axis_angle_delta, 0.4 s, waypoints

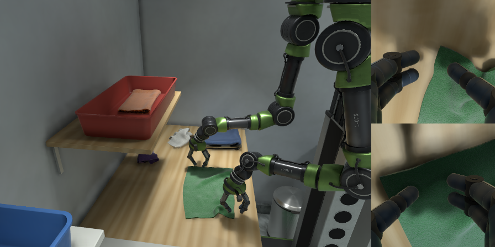R 475 -171 46, -11 0 -99, -98 15 11, 32, tips 0 -25 146, 12 24 147, -12 24 147. L 299 130 42, -12 2 -99, 98 14 -11, 31, tips 0 24 145, 12 -23 147, -12 -23 147. Base. Camera 392 937 806, 13 -89 -43, -99 -14 0

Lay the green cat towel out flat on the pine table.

right position: 2.4 0.0 -2.3; rotation: -0.19 0.98 0.08 0.9; gripper: 3.1; thumb: 0.0 0.0 0.0; index: 0.0 0.0 0.1; middle: 0.0 0.0 0.0
left position: 0.0 0.0 -1.9; rotation: -0.74 0.24 -0.62 0.7; gripper: 3.1; thumb: 0.0 0.0 0.0; index: 0.0 -0.1 0.0; middle: 0.0 -0.1 0.0
base: 0.0 0.0 0.0
